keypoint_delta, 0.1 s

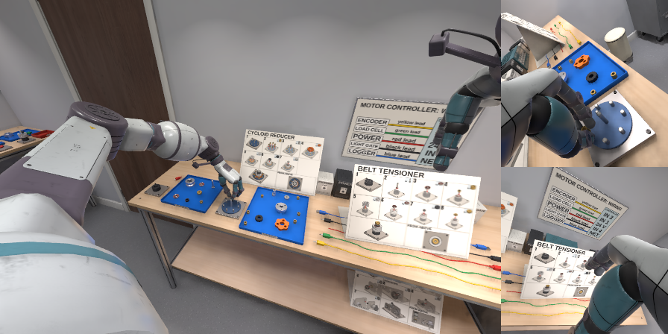R 401 183 366, 0 100 0, 66 0 75, 119, tips 21 -13 152, 30 130 154, 6 130 155. L -91 609 731, 3 100 -1, -92 3 39, 3, tips 22 -46 153, 34 -67 154, 9 -71 154. Camera 666, 0 53 85, 100 0 0

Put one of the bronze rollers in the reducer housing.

R500500500 L500501499504500498496500502t499493498i499502499m499504498
